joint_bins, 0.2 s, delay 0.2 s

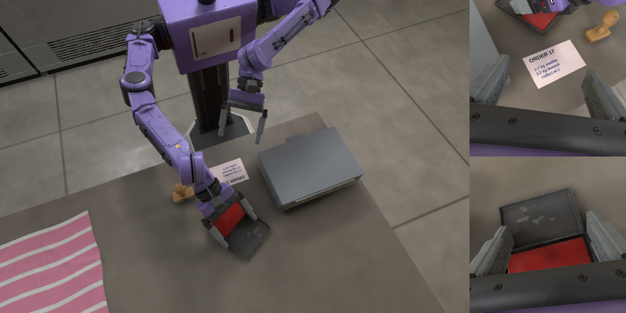R joints 102 20 79 39 93 52 -19, 819 -179 26, 71 29 -64, 38 -92 0, 94. L joints 129 16 71 88 80 50 32, 600 -88 113, 64 -46 -62, -58 -82 0, 94. Torso joints 746. Camera 977 -235 768, -43 15 -89, 35 93 -2

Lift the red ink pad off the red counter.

126 120 133 106 137 151 87 255 128 128 128 128 128 128 128 255 128
